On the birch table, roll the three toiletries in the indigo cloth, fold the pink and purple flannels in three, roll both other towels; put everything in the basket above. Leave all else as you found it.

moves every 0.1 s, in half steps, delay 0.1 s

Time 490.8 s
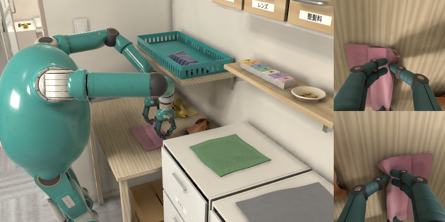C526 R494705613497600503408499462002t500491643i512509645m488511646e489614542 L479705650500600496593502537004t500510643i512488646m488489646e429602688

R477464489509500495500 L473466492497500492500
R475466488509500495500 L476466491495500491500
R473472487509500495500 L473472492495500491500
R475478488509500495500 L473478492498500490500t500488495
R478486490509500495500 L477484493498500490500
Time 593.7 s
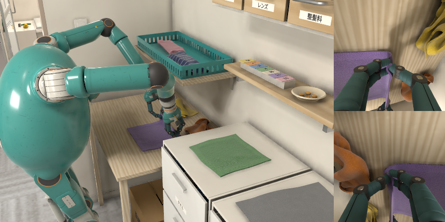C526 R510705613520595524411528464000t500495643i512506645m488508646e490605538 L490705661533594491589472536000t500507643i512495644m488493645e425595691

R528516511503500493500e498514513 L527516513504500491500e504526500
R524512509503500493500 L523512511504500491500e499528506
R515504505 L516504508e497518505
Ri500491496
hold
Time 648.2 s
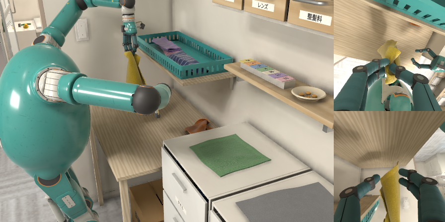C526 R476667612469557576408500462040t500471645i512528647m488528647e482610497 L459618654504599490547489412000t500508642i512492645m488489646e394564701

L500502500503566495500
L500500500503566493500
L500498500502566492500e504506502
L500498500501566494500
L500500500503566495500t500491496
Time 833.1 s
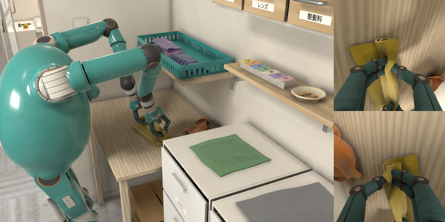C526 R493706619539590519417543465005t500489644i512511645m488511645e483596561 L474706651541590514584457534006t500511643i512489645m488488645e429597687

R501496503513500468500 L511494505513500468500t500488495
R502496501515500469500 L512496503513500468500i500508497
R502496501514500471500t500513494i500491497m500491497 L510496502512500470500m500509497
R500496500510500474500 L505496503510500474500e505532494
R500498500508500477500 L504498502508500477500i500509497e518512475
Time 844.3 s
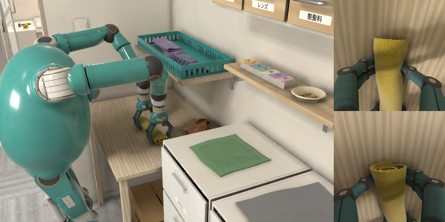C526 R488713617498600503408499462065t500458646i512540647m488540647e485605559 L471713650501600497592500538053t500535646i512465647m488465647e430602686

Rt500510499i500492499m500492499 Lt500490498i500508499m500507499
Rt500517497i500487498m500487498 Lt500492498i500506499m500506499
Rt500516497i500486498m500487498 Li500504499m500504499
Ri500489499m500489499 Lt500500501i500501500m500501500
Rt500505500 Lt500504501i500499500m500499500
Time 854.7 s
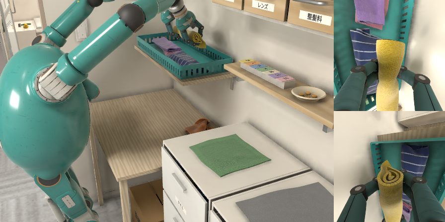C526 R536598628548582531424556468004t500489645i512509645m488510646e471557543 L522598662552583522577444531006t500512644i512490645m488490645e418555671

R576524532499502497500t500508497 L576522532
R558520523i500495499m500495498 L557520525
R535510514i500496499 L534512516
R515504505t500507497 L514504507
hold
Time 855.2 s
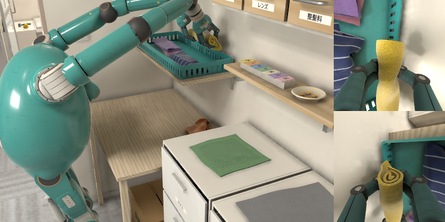C526 R552604635549582530424556468004t500489645i512509646m488511646e475571562 L538603668552583522577444531006t500512644i512490645m488490645e434572659

Rt500506498i500497499m500496499 L500500500
R500500500t500505498m500497499
hold
Rt500504498i500498499m500497499 L502498501499500497500
R500498500
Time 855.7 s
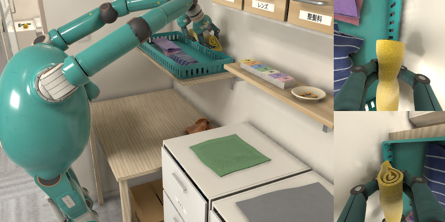C526 R552603634549582530424557469005t500488645i512510646m488511646e475571562 L538603668553582522576443531006t500512644i512490645m488490645e434572659

Ri500499500m500498500 L499498502
Ri500498499m500497499
R502500501t500506498i500497499m500496499
hold
hold
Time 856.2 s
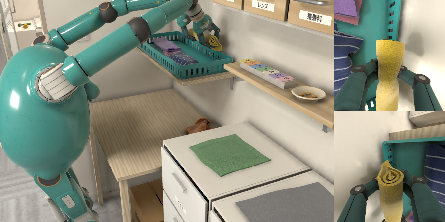C526 R552603635549582530424557469005t500488645i512510646m488511646e475571562 L538603669553582522576443531006t500512644i512490645m488490645e434572660

Rt500505498 L500500500
Rt500504499i500498500m500497499
R500506500t500503499 L502506501
R504516502m500498499 L504516502
R507530503498502499500t500503499i500498500 L507530503
R509544504t500502499i500499500 L509542504
R511550505m500498500e507514499 L511548505
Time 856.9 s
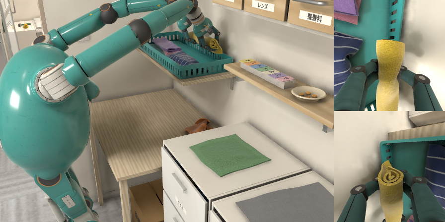C526 R553610635549582529424557469006t500488646i512511647m488511646e476574562 L539609669553582522576443531006t500512644i512490645m488490645e434574661

R512546503m500499500e506514501 L511548505
R507542503 L509542504
R505536503t500502499 L506534501
R505532503 L504534500
R505528503498500499500 L505528503
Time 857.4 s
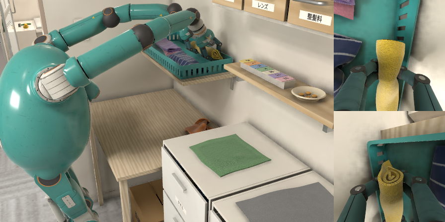C526 R555621636550582529424557469006t500488646i512511647m488512647e478578563 L541621670553582522576443531006t500512644i512490645m488490645e436579663

R505524503 L505524503
R505522503 L505522503
R507516503 L509516504
R514512504 L514512504
R515510505 L515510505
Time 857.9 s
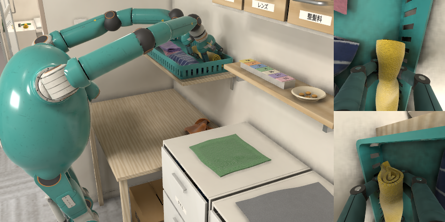C526 R558626637550582528424557469006t500488646i512511647m488512647e478583565 L544626671553582522576443531006t500512644i512490645m488490645e438583661

R514508507 L515508505
R511504505t500501500i500500499 L509508504t500488495i500507497
Rt500500499i500501500m500501500 Lt500489496i500507498m500506498
R500500500t500497500i500504500m500504500 L502504501501500503500t500490496i500506498
R498500499t500497500i500504500 L500502500t500496498i500501500m500501500
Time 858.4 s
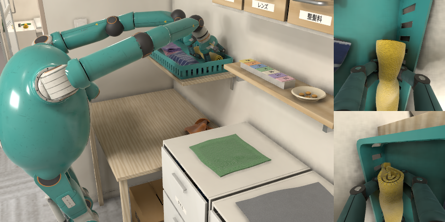C526 R559627638550582528424557469007t500487646i512511646m488511646e477587570 L545626672553582521576443531006t500513644i512490645m488490644e440587658

R498496499t500495500i500507500m500507501 L498500499t500504501i500495501m500494502
R496494498t500495500i500508501m500508501 L497498501t500506501i500493501m500492502
R495492497t500493500i500510501m500510501 L496496500t500508501i500490501m500488502
R495494497i500509501m500510501 L495496497t500507500i500490501m500488502
R495494497t500496500i500509501m500511501 L495496497t500507500i500488501m500486502
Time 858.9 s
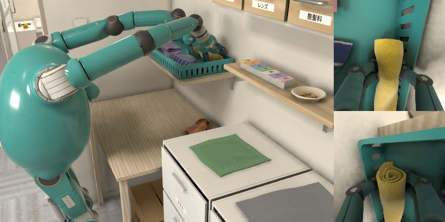C526 R558626637550582528424557469023t500479646i512520646m488519646e478584566 L545625671553582522576443531021t500521645i512482646m488484645e439586658

R496494498499500502500t500497500i500508500 L495496497t500503500i500490501m500487502
R496496498t500497500i500508500m500510501 L496498498t500504500i500489501m500485501
R496498500t500498500i500502500 L496500498t500502500i500491501m500486501
R495496497t500497500i500503500m500509500 L495500497t500503500i500490501m500485501
R495496497i500501500 L495500497
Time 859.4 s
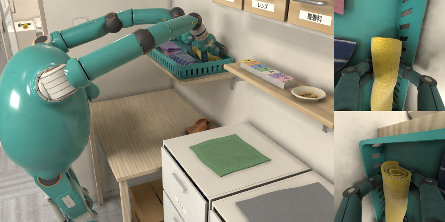C526 R557624637549583528424556468036t500475646i512527647m488529647e478582565 L543624671553582522576443531036t500526645i512472646m488474646e438583660

R496494498t500496500i500503500m500504500 L495500497t500504500i500491500m500486501
R496496498i500501500m500499500 L493502497t500503500i500493500
R496496498t500495500i500502500m500499500 L493502497t500504500i500492500m500486501
R496496498m500498500 L495502497t500503500m500488502
R496496498t500495500i500504500m500501500 L496502498t500504500i500493500m500486501
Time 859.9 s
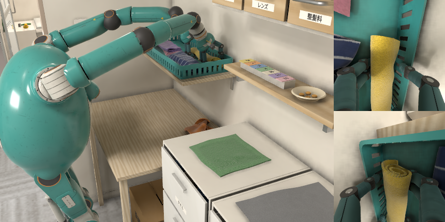C526 R555623636549582528424556468044t500469646i512529647m488531647e478580563 L542622670553582522576443531048t500531645i512464646m488466646e437580662

Rt500497500i500503500 Li500495500m500488501
L498506499i500497500m500489501
Li500499501
Lt500501500i500500501
Li500501501m500491502
Li500502501m500492502
Li500503500
Li500503500m500493501
R500500500499500502500t500499500i500501500 L498508499499500502500i500503499m500493501
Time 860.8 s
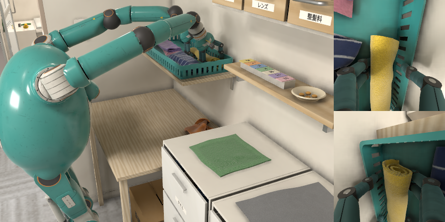C526 R555623636549582528424556468048t500467646i512532647m488532647e478580562 L541622670553582522576443531053t500534645i512464647m488465647e436580663

R496500498497500505500 L495506497499500506500
R493498497498500508500m500501500 L491504496498500510500m500493501
R491496496498500510500 L487504494498500510500i500501500m500493501
R489494495 L487500494497500507500
R486494496 L487496494m500494501
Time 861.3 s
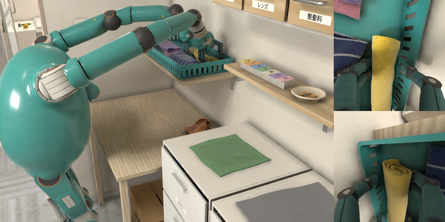C526 R553622635544586526420551467050t500466646i512533647m488533647e478580564 L539622669547586519580449533052t500534645i512467646m488464647e437581661

R489490495 L487492494
R489486495e495478491 L486486496m500497500
R489482495t500501500i500499500m500499500 L488482497501500498500t500499500i500501500m500501499
R491478496502500496500 L490476498502500496500t500493499i500505499m500507498
R490476498 L491474496502500496500t500499500i500501500m500505499
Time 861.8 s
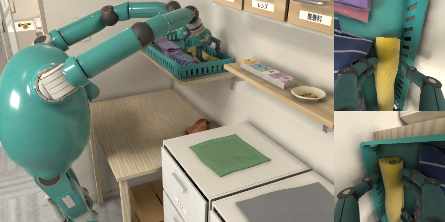C526 R550618634545585527421552467049t500466646i512533647m488533647e477574560 L536618668548585520579448533051t500533645i512468646m488462647e434575665

R491470496502500496500 L493470497502500496500m500505499
R487462494502500496500t500503500i500498500m500498500 L489464495502500496500t500500501i500500501m500501500
R482458491502500496500t500507498i500495499m500495499 L480458491502500496500t500501500m500504500
R474454490502500496500t500503500i500498500m500498500 L474452490502500496500t500499500i500501500m500501500
R468452487502500496500t500499500 L470452488502500496500t500495499i500504499m500504500
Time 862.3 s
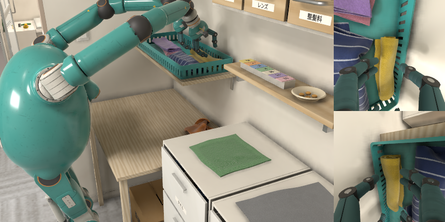C526 R545607632548583528423556468041t500471645i512529646m488529646e475567554 L531607666551583521577444532046t500532645i512469647m488468646e428566667

R472458489t500498501i500500501m500500501 L472458489t500499500i500502500
R480468491501500498500t500499500m500499500e486472482 L477468492501500498500t500496499i500504499
R486482496i500499500m500499500 L487482494501500498500t500501500i500500501m500502500
hold
L500498500i500499500
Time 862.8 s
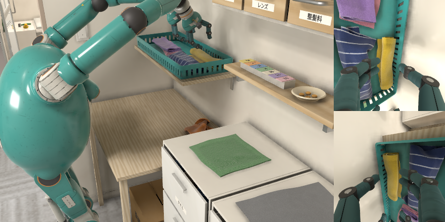C526 R540599630550582529424557469043t500469645i512529647m488529647e473560549 L526599664553582522576443531041t500529645i512471647m488470646e423560669

hold
hold
R500500500
hold
L501502498
hold
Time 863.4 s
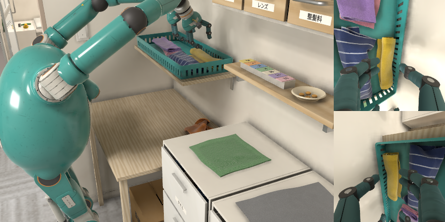C526 R540599630550582529424557469042t500470645i512529647m488529647e473560549 L526599664553582522576443531042t500530645i512471646m488471646e423560669

hold
L498500499
hold
R498500499 L497500501
R489500495499500502500 L490500498497502501500
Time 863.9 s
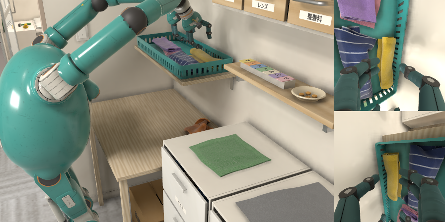C526 R540599630550582529424557469042t500470645i512529647m488529647e473560549 L526599664553582522576443531042t500530645i512471646m488471646e423560669

R477500489498500504500 L475500492496502505500
R454500480499500506500 L454500485495502506500t500496500i500503500m500503500
R437502470498500508500i500501500 L438502477496502505500t500499500i500501500m500502500e455466525
R422502463498500508500 L421500471496502505500t500496499i500504499m500504499
R411502458498500508500e476464438 L408502470495502506500t500501500i500499500m500499500
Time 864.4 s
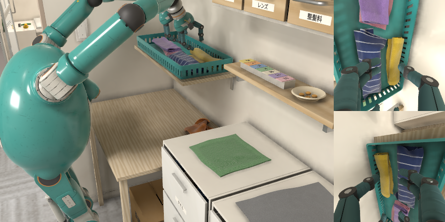C526 R526599623546585528421553468043t500470645i512529647m488529647e470555538 L512599659550585518578447532038t500528645i512473646m488473646e413553675

R405506457498498508500e474466439 L404504470494502508500i500500501m500500501
R405506457497498507500e475474440 L403504467495502506500i500499501m500499501
R411506458497500507500e477480445 L405504466495502506500t500497500i500503500m500503500
R418504459498500508500t500499500m500501500e477482451 L411504469495502506500t500499501i500502500m500502500
R429506464498500508500 L423504475494500508500t500496500i500504499m500504499
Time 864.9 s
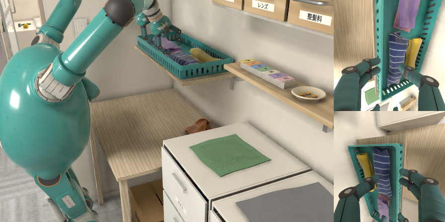C526 R501601611540588527419548467043t500469645i512530647m488529647e463547522 L486601650546588513581452533035t500526645i512474647m488474647e396546683

R443508471498498508500 L437506479492502507500t500501501i500501500m500501500
R458524476498498510500 L450520483485504508500t500500501
R468536478499498511500 L459532487476506509500t500499500
R475558479499498511500e508514479 L463552489472508509500t500499500
R476578480499498511500e512516484 L465568490472508509500t500498499
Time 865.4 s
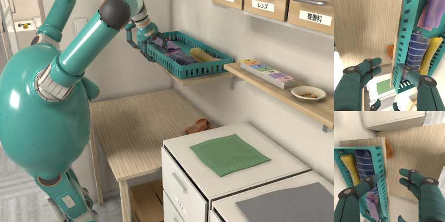C526 R489609604532591526415540465044t500469645i512530647m488530647e463549514 L471608645540592496586464536034t500526646i512475647m488475647e388550693

R479592479501498512500e518522486 L469580492472508509500t500499500i500501500m500501500e487540542
R483598481501498512500e520526492 L474586494472508509500i500501500m500501500
R489596486500498509500 L480582495472508509500t500496499i500503499m500503499
R494592493500500509500 L487578498474506508500t500499500i500501500m500501500
R500584500502500501500 L494570499476504504500i500501500m500501500
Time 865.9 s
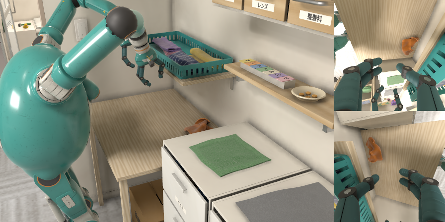C526 R485633600524593527413533464044t500469645i512530647m488530647e467554513 L465629643532590471590480537030t500523645i512477646m488476646e387560702

R505584503503500493500 L497568501479504501500i500499500m500499500
R508584511504500491500e524522538 L497568501480502500500i500501500m500501500
R513586515504500491500e527526546 L499568502481502498500t500499500i500500501m500500501
R517588519505500489500 L499568502481502498500t500496499i500503500m500503500
R520592523503500488500 L500572500480500500500t500499500i500499500m500500501
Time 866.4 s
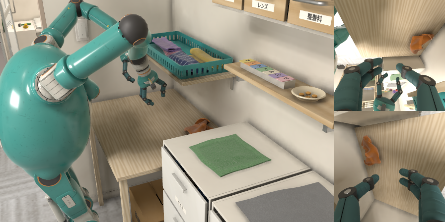C526 R488660603530590531415540466044t500469645i512530647m488530647e477564524 L464650642531582451592488538029t500523645i512477647m488477647e388576710

R523582526503500488500 L502564501480500500500t500501500i500501500m500501500
R523580526505500489500 L500564500482502500500t500501501
R521576526505498489500 L498560499483502499500t500501500i500501500
R520568523505498489500 L500554500481502498500
R519558520505500489500 L500544500480502500500
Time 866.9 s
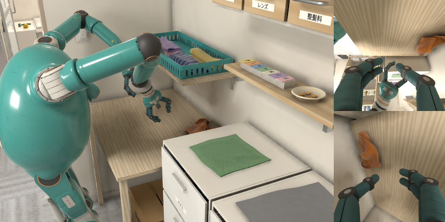C526 R493679610538586534419549467044t500469645i512530647m488530647e485579533 L464665642531573439592494538028t500523646i512478647m488478647e389589715

R516548518503500488500 L500538500480500500500t500499500i500501500m500502500
R511534514503500488500 L500526500481500498500
R506522507504500491500 L499516502481502498500m500501500
R504510502503500495500 L499508502
L500504500496500500500
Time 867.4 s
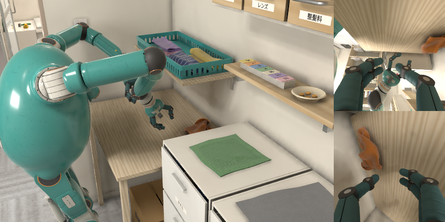C526 R497690614546581537424557469044t500469645i512530647m488530647e488593538 L464673642530560426593499538026t500522645i512479647m488479647e387606718

R500498500501500498500
R500500500
hold
L500500500501502498500
L500500500507508490500
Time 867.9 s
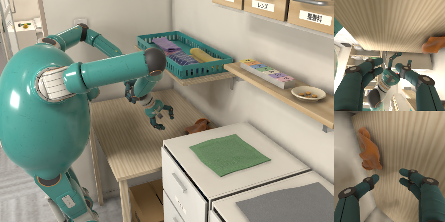C526 R497690614546580537425558469044t500469645i512530647m488530647e488593538 L464673642530560426593500538026t500522645i512479647m488479647e387607718

L503502499514514480500t500501500
L506502501514518476500
L507504503514520476500
L511506505514518476500
L514506504514518476500m500499500
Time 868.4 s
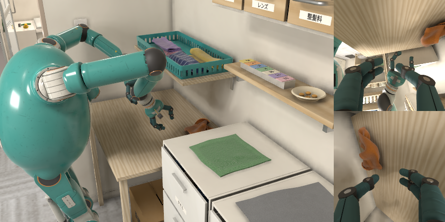C526 R497690614546580537425558469044t500469645i512530647m488530647e488593538 L466673642532563429595475520027t500523645i512479647m488479647e387608718

L515508505516518476500
L517510506516520476500
L521510508514518476500
L521512508514518476500i500499500e511508496
L523512507514518476500
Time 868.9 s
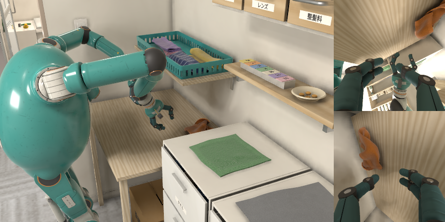C526 R497690614546580537425558469044t500469645i512530647m488530647e488593538 L471676644534565432588452498027t500523645i512479647m488478647e390611717

L525512508514518476500
L524514509514518476500
L526516510515518474500t500501500
L528516511514518476500
L529516509516518476500
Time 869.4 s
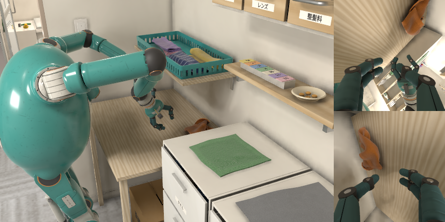C526 R497690614546580537425558469044t500469645i512530647m488530647e488593538 L479680647537565434572435476028t500523645i512478647m488478647e393616716

L529516509516518476500
L529516509514518476500i500499500m500499500
L529518509514518476500
L529520509514518476500
L529518509514518476500
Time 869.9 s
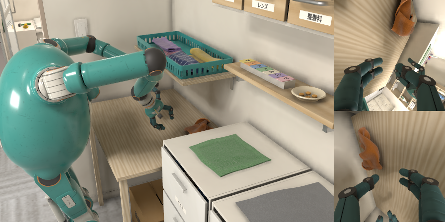C526 R497690614546580537425558469044t500469645i512530647m488530647e488593538 L487685649541565436549425455029t500524645i512477647m488477647e397623713

L529518509513516477500
L535522506509506486500
L539526503504496495500
L547530498503492499500
L555536495502490501500
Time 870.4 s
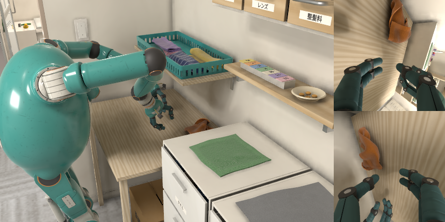C526 R497689614546580537425558469044t500469645i512530647m488530647e488593538 L497692651546565439539424448029t500524645i512477647m488477647e403630708

L558540490502490501500
L561542489502490501500
L560542486502490501500
L557538487502490501500
L552534489502490501500
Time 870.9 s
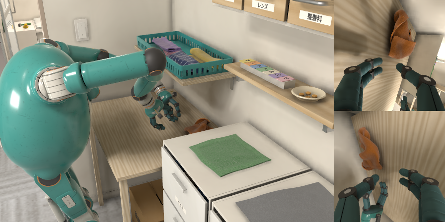C526 R497690614546580537425558469044t500469645i512530647m488530647e488593538 L514703647550566444544425450029t500524645i512477647m488477647e416638695

L543530489502490501500
L531522490502490501500
L520512494502490501500
L510506498
hold
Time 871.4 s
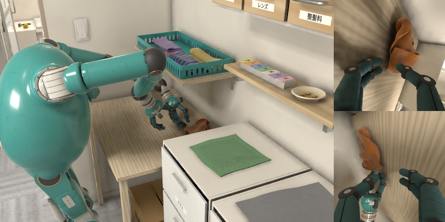C526 R497689614546580537425558469044t500469645i512530647m488530647e488593538 L522708645553567449549426453029t500524645i512477647m488477647e422641687

hold
hold
L501500498500502500500t500503500i500498500m500498500
L504500495498504499500t500504500i500496500m500496500
L506500492498506499500t500504500
L507498490500506500500t500503500i500497500m500496500
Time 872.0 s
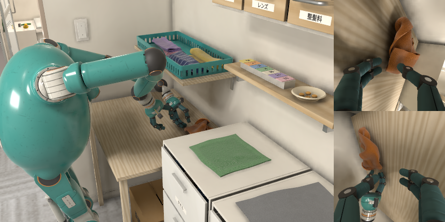C526 R497690614546580537425558469044t500469645i512530647m488530647e488593538 L522708645552567447547426452036t500527645i512474647m488474647e423642685

L510498489500506500500t500503500i500497500m500497500
L512498488500506500500t500503500i500497500m500497500
L511498485
L511498485t500502500i500498500m500498500
L511500485
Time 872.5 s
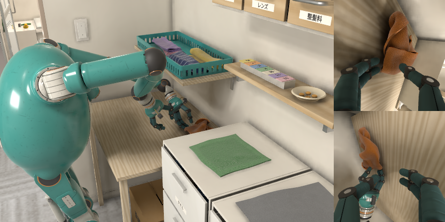C526 R497690614546580537425558469044t500469645i512530647m488530647e488593538 L525708641550567445545426451043t500530646i512471647m488471647e426643680

L514500484t500502500i500498500m500498500
L510500487
L506500492t500501500
L504498495
hold
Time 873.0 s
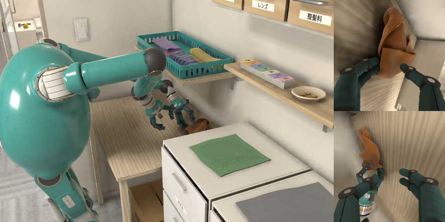C526 R497690614546580537425558469044t500469645i512530647m488530647e488593538 L528708638550567445545426451046t500532645i512469647m488469647e428643676

hold
Li500501500m500501500
L499502502t500495499i500504499m500505499
Lt500497500i500503500m500503500
Lt500494499i500505499m500506499
Lt500498500i500503500m500502500
L499502502t500497500m500503500
L496504503t500493499i500506499m500506499
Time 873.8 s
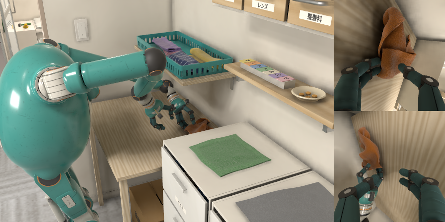C526 R497690614546580537425558469044t500469645i512530647m488530647e488593538 L528707638550567445545426451037t500527645i512473646m488474647e428643676

L496504503t500499500i500501500m500501500
L496504503t500495499i500504499m500505499
L496504503t500499501i500501501m500502501
L496506503t500499500i500501500m500502500
L498506504t500494499i500505500m500505499
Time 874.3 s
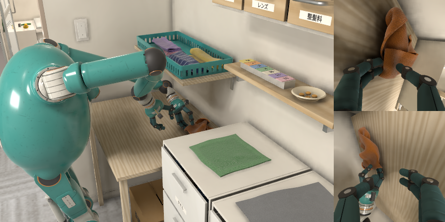C526 R497690614546580537425558469044t500469645i512530647m488530647e488593538 L527709639550567445545426451028t500522644i512477646m488478646e427643677

L497504501t500496500i500504500m500505500
L497502501t500497501
L498504504t500498502i500504501m500503501
L498504504t500497500m500504500
L496504503t500495500i500504500m500505500
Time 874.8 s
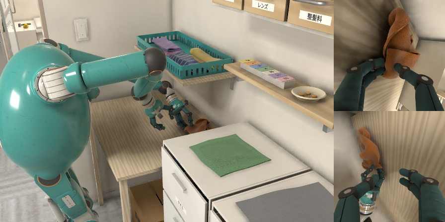C526 R497690614546580537425558469044t500469645i512530647m488530647e488593538 L526710640550567445545426451019t500518646i512482647m488483647e427644677

L496502503i500505500
L497502501t500494498i500505498m500504498
L499502502t500488495i500510496m500509496
L498502504t500484493i500512495m500512495
hold
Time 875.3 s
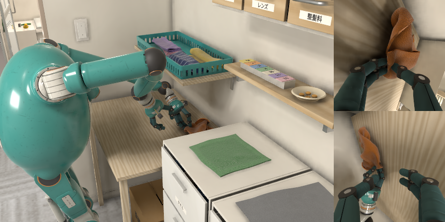C526 R497690614546580537425558469044t500469645i512530647m488530647e488593538 L526711641550567445545426451002t500509643i512489645m488491644e426645678

hold
hold
Li500508497m500508497
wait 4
R491488482505494513500t500502500i500498500m500498500 L485482504500496500500
R480474464511488527500t500506499i500495499m500495499 L467464509500492500500
R470462451514486531500t500501500i500499500m500499500 L449448514501492498500e461440588
